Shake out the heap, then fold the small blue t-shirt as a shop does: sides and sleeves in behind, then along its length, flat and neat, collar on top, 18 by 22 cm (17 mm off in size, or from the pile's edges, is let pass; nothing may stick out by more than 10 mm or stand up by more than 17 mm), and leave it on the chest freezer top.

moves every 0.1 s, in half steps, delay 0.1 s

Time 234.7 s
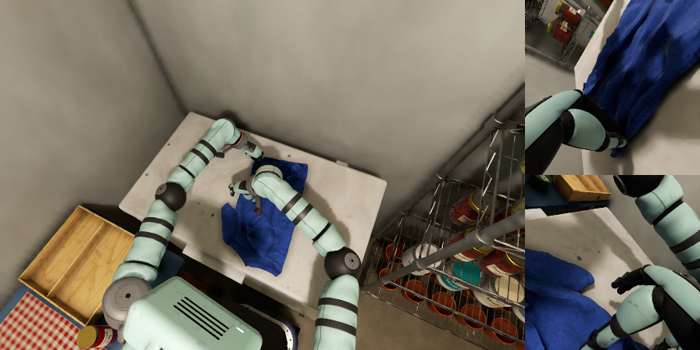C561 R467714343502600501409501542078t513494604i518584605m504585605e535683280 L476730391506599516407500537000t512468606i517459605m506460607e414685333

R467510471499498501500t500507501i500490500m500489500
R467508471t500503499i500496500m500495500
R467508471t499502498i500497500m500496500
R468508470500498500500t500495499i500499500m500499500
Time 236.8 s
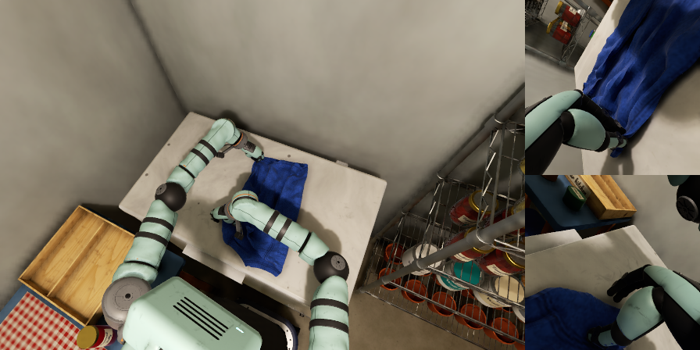C561 R449728328501600499405501530048t513509605i518569606m504569605e529693280 L476730391506599516407500537000t512468606i517459605m506460607e414685333

R503514494500498500500
R503506497
hold
hold
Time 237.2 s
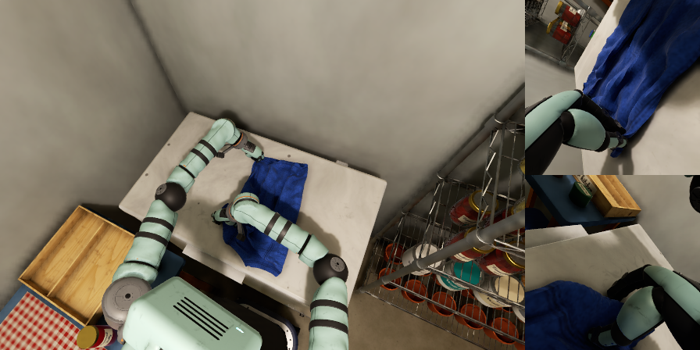C561 R449732327501600499404501528048t513509605i518569606m504569605e529695279 L476730391506599516407500537000t512468606i517459605m506460607e414685333

Rt500502500i500498500m500497500
Rt500504500i500496500m500495500
Ri500495500m500495500
Rt500504500i500495500m500495500
Rt500504500i500494500m500495500
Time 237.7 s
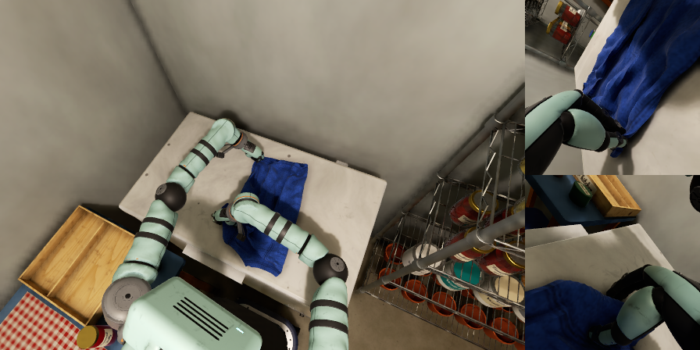C561 R449732327501600499404502528042t513511605i518566606m504565605e529695279 L476730391506599516407500537000t512468606i517459605m506460607e414685333

Rt500505500i500494500m500495500
R500500497i500494500m500495500
Rt500505500i500494500m500495500
Rt500506500i500494500m500495500
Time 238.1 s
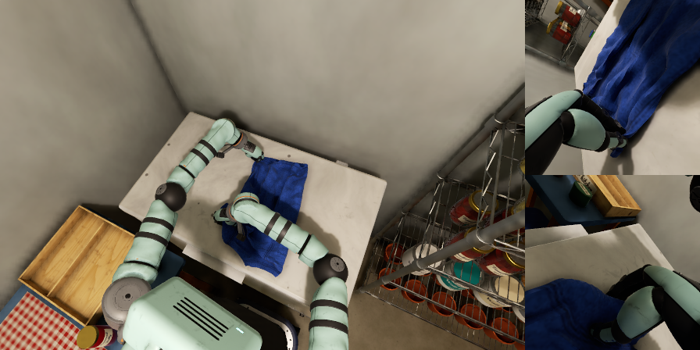C561 R449732327501600499404502528032t513515605i518559606m504559605e529695279 L476730391506599516407500537000t512468606i517459605m506460607e414685333

Ri500494500m500495500
Rt500507500i500493500m500495500
Rt500507500i500493500m500495500
Rt500508500i500493500m500495500
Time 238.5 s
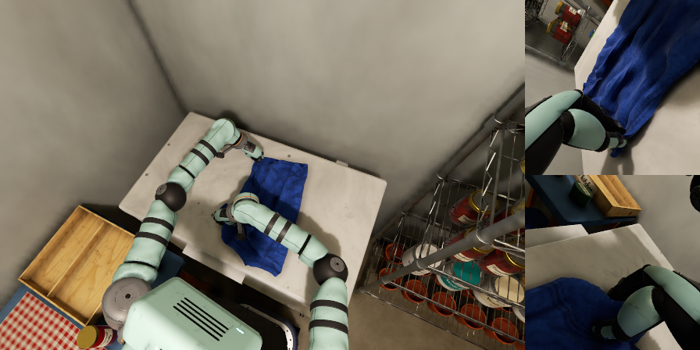C561 R449732327502600499404502528021t513518605i518551606m504553605e529695279 L476730391506599516407500537000t512468606i517459605m506460607e414685333

Rt500508499i500493499m500495499
Rt500509499i500493499m500494500
R500498497t500508499i500493498
Rt500507499m500495500
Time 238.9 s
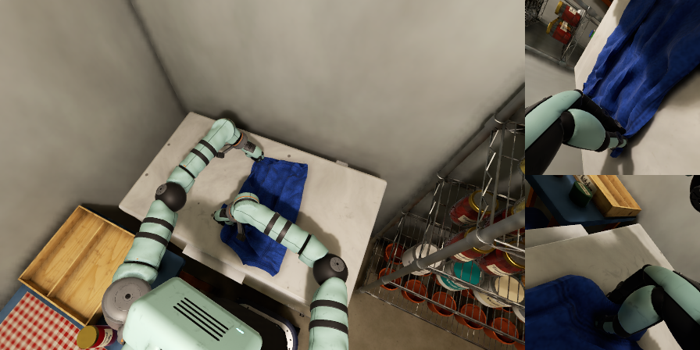C561 R449732327502600499404502528008t512525605i518543606m504547605e529695279 L476730391506599516407500537000t512468606i517459605m506460607e414685333

R500500497t500507500m500494500
Rt500502499m500494499
Rt501505499i500499500m500498499
Rt501513496i499494498m500496497
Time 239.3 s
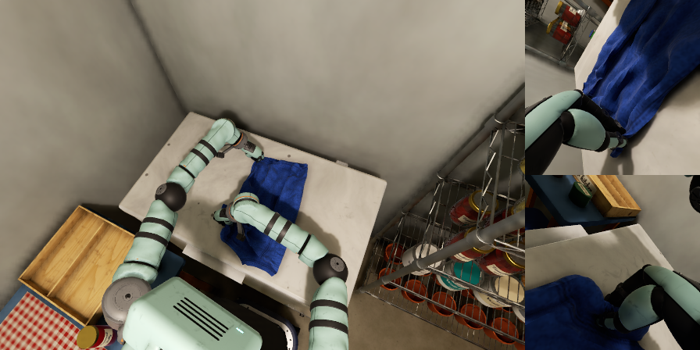C561 R449732327501600499404502528002t512527606i518541605m504542606e529695279 L476730391506599516407500537000t512468606i517459605m506460607e414685333

Rt502520494i498490496m500494497
Rt503524491i498487494m500493496
Ri499487494
R503500497m501493496
hold
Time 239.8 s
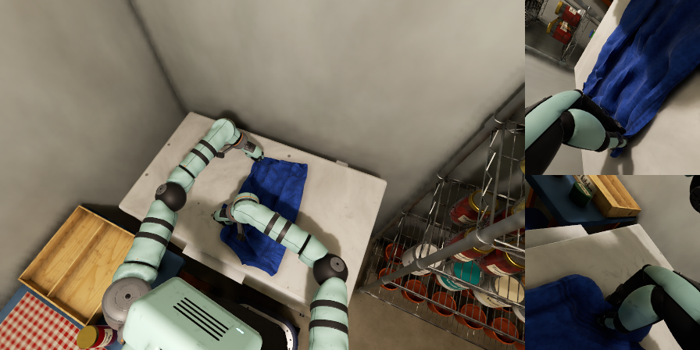C561 R449732327501600499404501528000t512528605i517541605m503542605e529695279 L476730391506599516407500537000t512468606i517459605m506460607e414685333

hold
R503500497
hold
R503502497
hold
R503500497
hold
R504500496
hold
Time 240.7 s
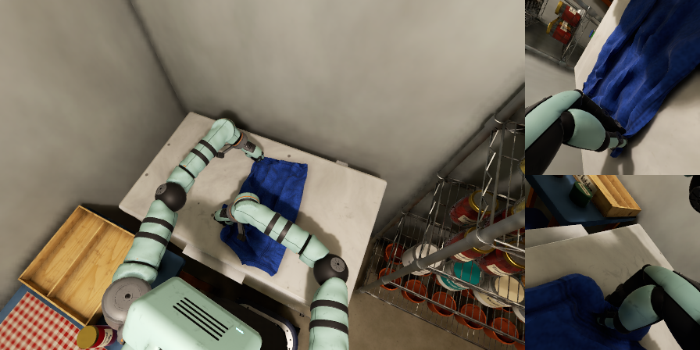C561 R449732327501600499404501528000t512528605i517541605m503542605e529695279 L476730391506599516407500537000t512468606i517459605m506460607e414685333

R503502497
hold
R503500497
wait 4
R504492496502500504500 L501492496501500501500
R506484497503500506500 L503486494504500504500
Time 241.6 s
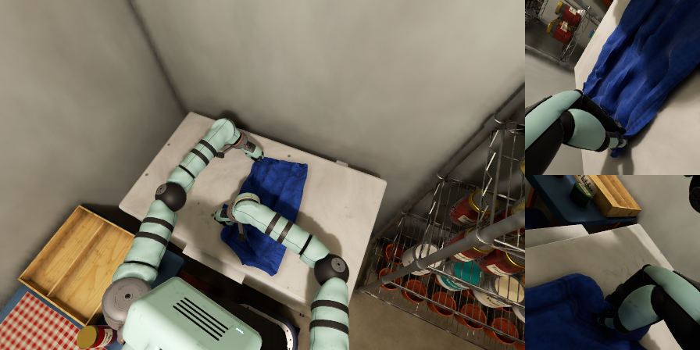C561 R450732327501600499404501528000t512529605i517541605m503542605e529695279 L476730391506599516407500537000t512468606i517459605m506460607e414685333

R507474496503502506500 L505480491507500507500
R510466493502502507500 L508474491507498510500
R514462491503500508500 L511474491509498511500
R520464491503500508500 L512476490509498511500
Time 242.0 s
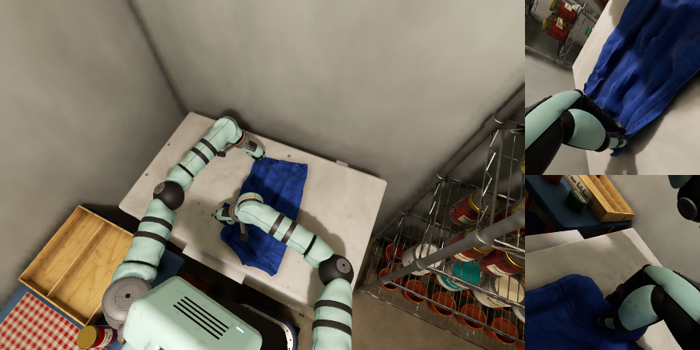C561 R451727327497600501404496529000t512528605i517541605m503542605e533694278 L477727391501598520407494536000t512468606i517459605m506459607e413684333

R524470489502500507500 L517478488507498513500
R528474488502500507500 L519478488507500513500
R531478488502500507500 L522482488509500511500
R532480486502500507500 L525486488509498511500
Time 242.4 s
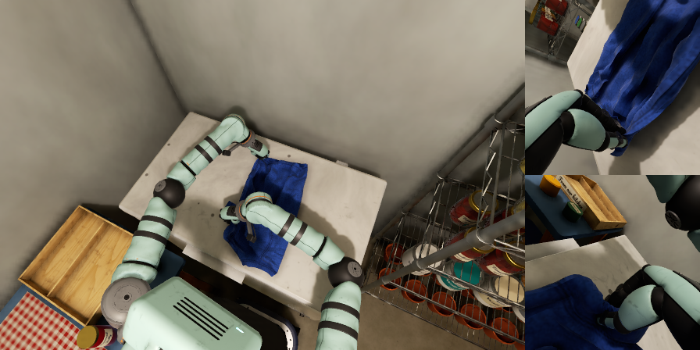C561 R456721325491600503405490529000t512528605i517541605m503542605e539694276 L480723389492596526408483534000t512468606i517459605m506459607e415680334

R533486485502500507500 L525492485507498513500
R533492485502500507500 L525492485507500513500
R528496488503500506500 L521496489506500508500
R520498491502500504500 L514496491506500505500
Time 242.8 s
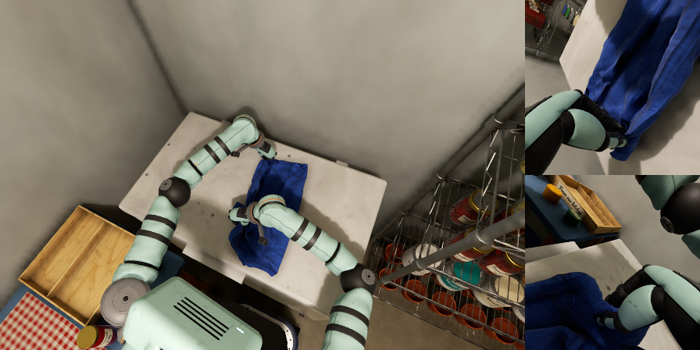C561 R463718323485599504405485529000t512529605i517541605m503542606e547696272 L485721388483593531409473532000t512468606i517459605m506459607e421678333

R510498495 L507498493
R503498497
hold
hold
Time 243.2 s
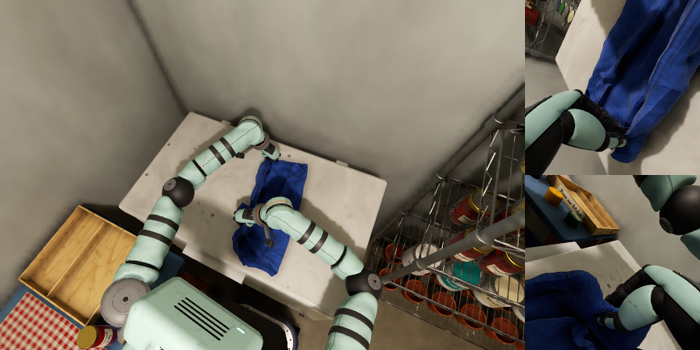C561 R466718322483598505406483529000t512529605i517541605m503542606e549697270 L487721387480592533410469532000t512468606i517459605m506459607e423677333

hold
hold
L497498497
hold
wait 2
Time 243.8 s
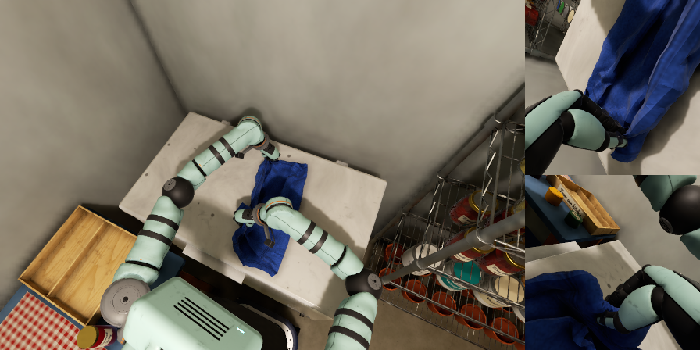C561 R466718322484599505406483529000t512529605i517541605m503542606e549697270 L487721387481592533410470532000t512468606i517459605m506459607e423677333

R505500494 L503498494500498503500
R513502493500502503500 L507500493503498506500
R520506491503502506500 L512502490504500507500
R524510489503500506500 L517504488506500508500
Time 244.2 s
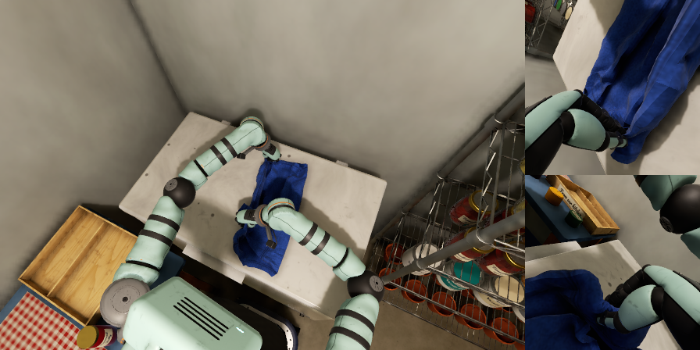C561 R467719322482598505406481529000t512529605i517541605m503542606e550698269 L488722387478591534411467530000t512468606i517459605m506459607e424677332

R525514488502500504500 L517508488507498513500
R522518488502500504500 L517512488509498514500
R520520491502500504500 L515514490509500514500
R515520492 L514516491507500513500
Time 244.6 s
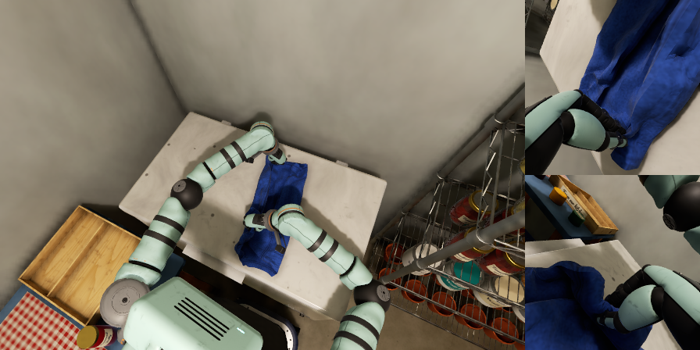C561 R473723320479597507407477529000t512529605i517541605m503542606e555702264 L492725385469587538414457528000t512467606i517458605m506459607e430677331

R510518493500500503500 L508514494507500510500
R505514494 L503510494506500505500
R503506497 L500504494503502503500
hold
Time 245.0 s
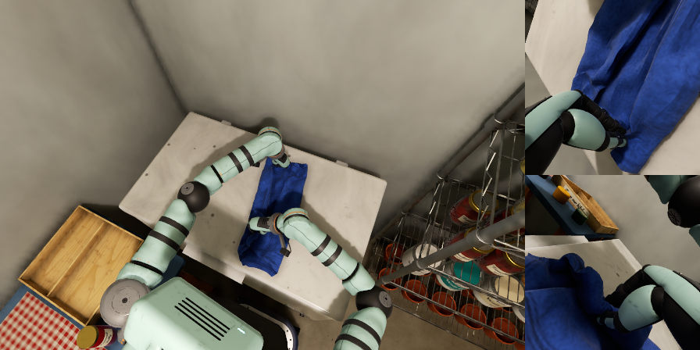C561 R475727319477597507407476529000t512529605i517541605m503542606e556706260 L494728385464583542417451526000t512467606i517458605m506459607e435678329

R499498499
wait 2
R499496499501500501500
L497496497499498499500t503479491i499511495m498508494
L497496497497498494500t502492496i500500499m498498497
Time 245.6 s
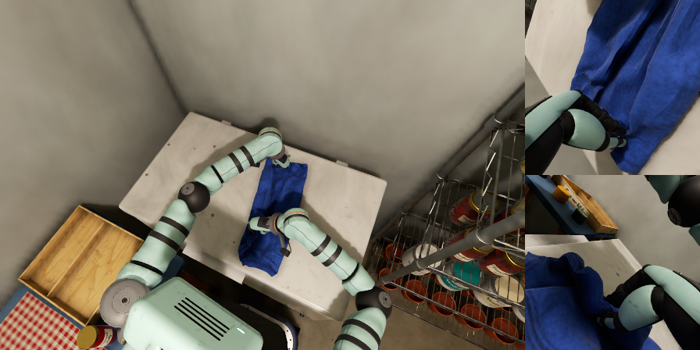C561 R475727319476597508408475529000t512529605i517541605m503542606e556706260 L494728385464583542417450526000t512467606i517458605m505459607e435678329

R500498497 L498496496494498492500t501507499i501486501m499486499
L498496496491498489500t502513499i501483501m500483499
L498494496490498485500t501515499i501484499m501485499
L497494497491498483500t500509500i500493499m501493499
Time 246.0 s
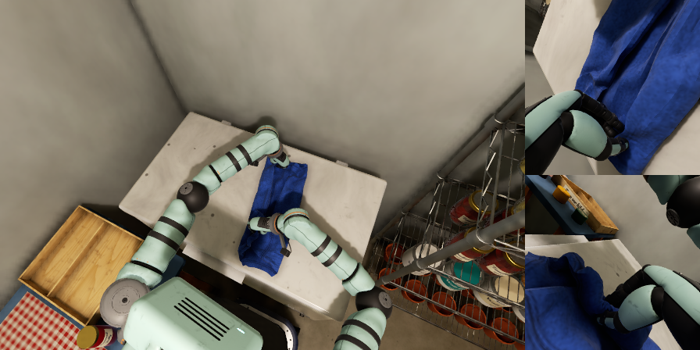C561 R475727319476597508408475529000t512529605i517541605m503542606e556707260 L494728385469588537413458527017t513475604i518445606m503445605e434678329

L498494496491498483500
L498494496491500483500
L500492494492500485500
L500494494494498489500t500499500i500501500
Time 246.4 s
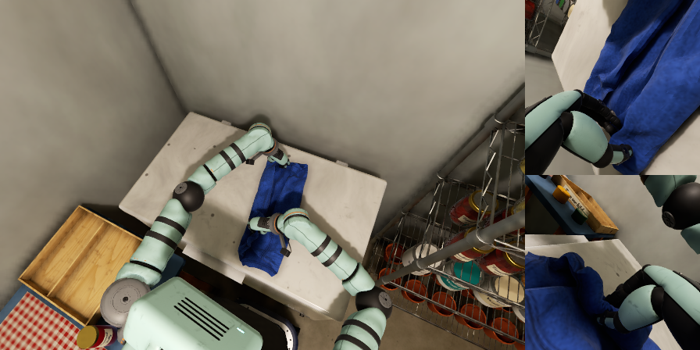C561 R475727319476597508408475529000t512529605i517541605m503542606e556707260 L494727385481593531409471529027t513481604i518441605m504441605e430680330

L498494496496500493500
hold
L498496496
hold
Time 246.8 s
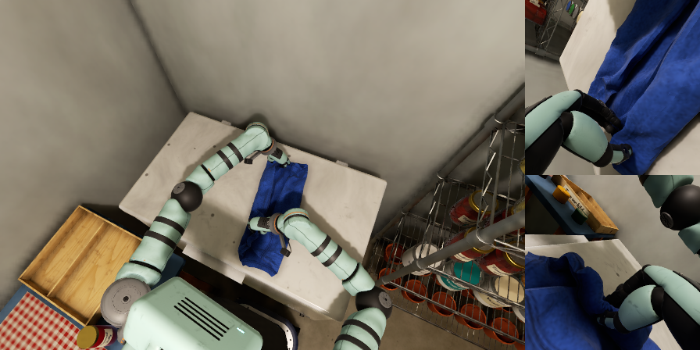C561 R475727319476597508408475529000t512529605i517541605m503542606e556707260 L495727385485595528408476530026t513480604i518442605m504441605e428681331

hold
L498496496497500494500
L501496496495498487500
L503496497491498480500
L501496499488500475500
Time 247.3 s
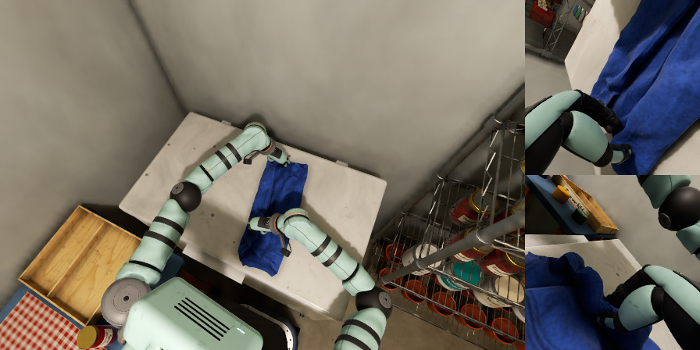C561 R475727319476597508408475529000t512529605i517541605m503542606e556707260 L496727384491596526406483529026t513480604i518442605m504441605e427682331

L500496497488500472500
L500498497486500474500
L500504497489500479500
L500514494491500483500
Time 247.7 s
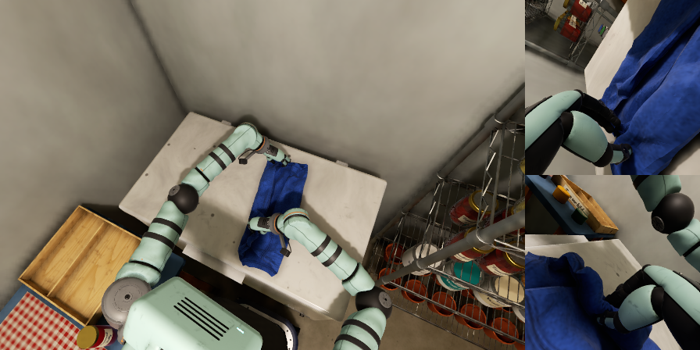C561 R475727319476597508408475529000t512529605i517541605m503542606e556707260 L497727385510598516405505530026t513480604i518442605m504441605e424686331

L500514494494500486500
L498512496497500492500
L498506496498500496500
hold
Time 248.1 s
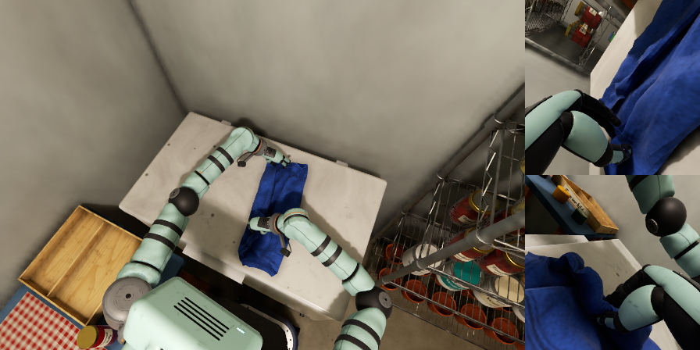C561 R475727319476597508408475529000t512529605i517541605m503542606e556707260 L497731384518597513406514530026t512480604i518442605m504441605e423689330

hold
L497482494502500504500t501503500i500497500m500497500
L493464493503500508500t501506500i500495500m500495500e495476509
L487450490503500511500
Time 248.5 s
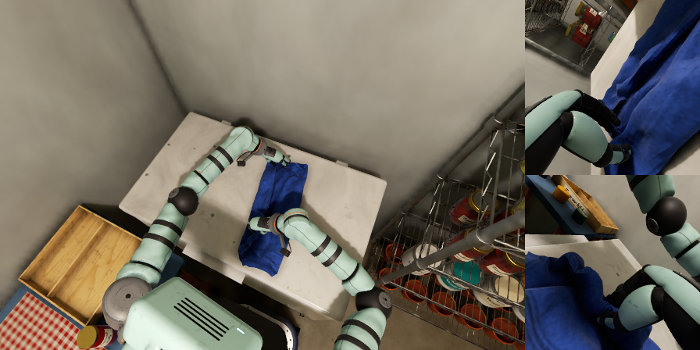C561 R475727319476597507408475529000t512529605i517541605m503542606e556707260 L497729384517598513405512530029t513481604i518440605m504440605e423689331

L477440487503502514500t500503500
L464442483502502516500
L453446480499502516500
L441452478499502516500t500499500
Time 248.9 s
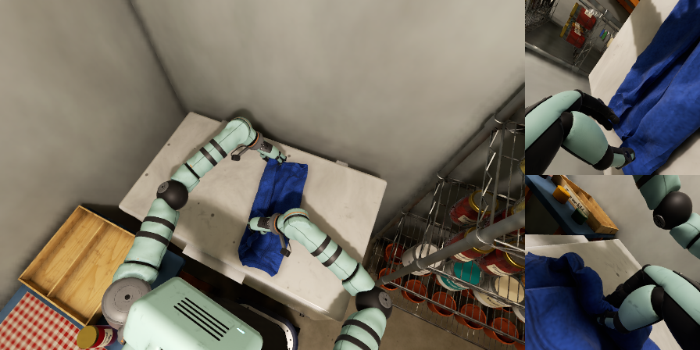C561 R475727319476597508408475529000t512529605i517541605m503542606e556706260 L490717381506599515405501531036t513485604i518437605m504436605e417683333

L434458474499502516500
L430464470499502516500
L430468467499502516500
L435476464499502516500
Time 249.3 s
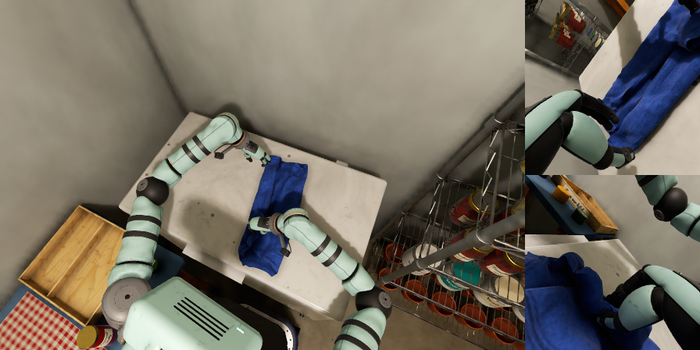C561 R475727319476597508408475529000t512529605i517541605m503542606e556707260 L476709376495599515406490532035t513484604i518437605m504436605e403678334

L439484459498502514500
L442492456496500513500
L443496455496500510500e444484489
L446498449496500507500
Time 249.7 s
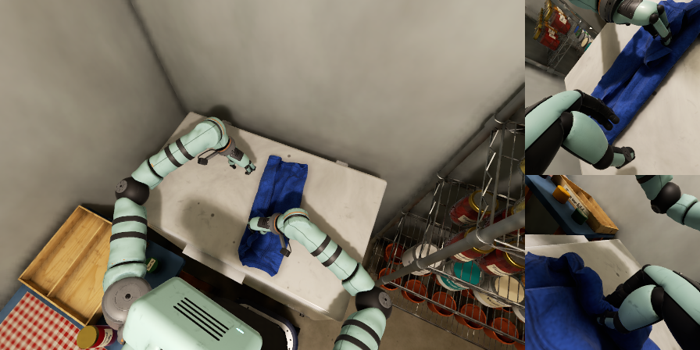C561 R475727319476597507408475529000t512529605i517541605m503542606e556707260 L462706367485598514407481533035t513484604i518437605m504436605e390674333

L447498445496500507500
L450496442496500507500
L456498439496498507500
L464500436497498509500
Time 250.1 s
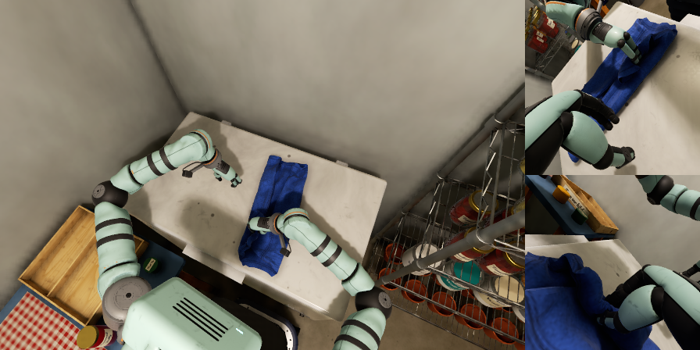C561 R475727319476597507408475529000t512529605i517541605m503542606e556706260 L451706355480597512408477533035t513484604i518437605m504436605e376671329

L470502433497500509500
L475504430497500509500
L480506431499498507500
L486506442497498506500
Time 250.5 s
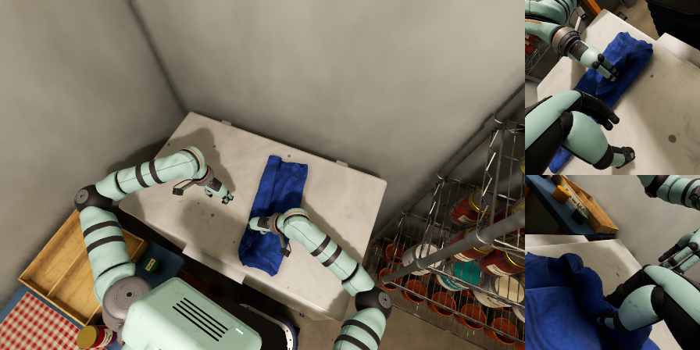C561 R475727319476597507408475529000t512529605i517541605m503542606e556706260 L444708340474596512410472532035t513484604i518437605m504436605e367667324

L492504456497500506500
L496502477
L501498493
hold
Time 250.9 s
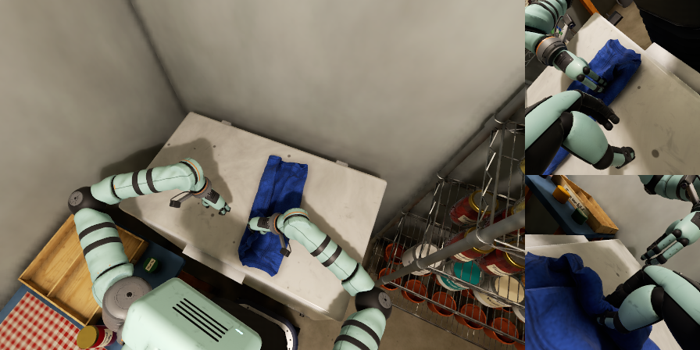C561 R475727319476597507408475529000t512529605i517541605m503542606e556706260 L443709333471595511410469532035t513484604i518437605m504436605e365666322

hold
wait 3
L503496497
hold
hold
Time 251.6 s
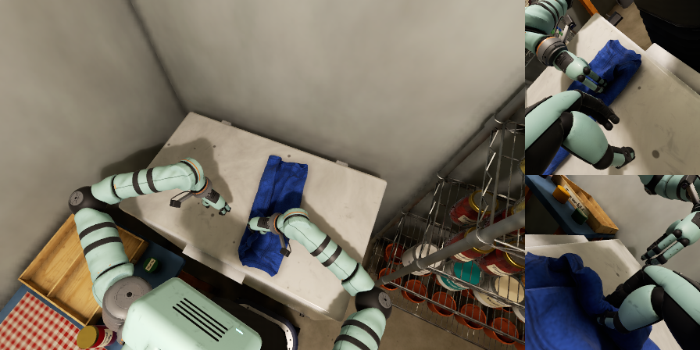C561 R475727319476597508408475529000t512529605i517541605m503542606e556706260 L443709333471595510410469532035t513484604i518437605m504436605e365666322

hold
R500496497498500496500t502520492i499489495m500495497
R500496497498500493500t501508497i500501499m500505499
R499494499497500489500t500494499i500516501m500514500
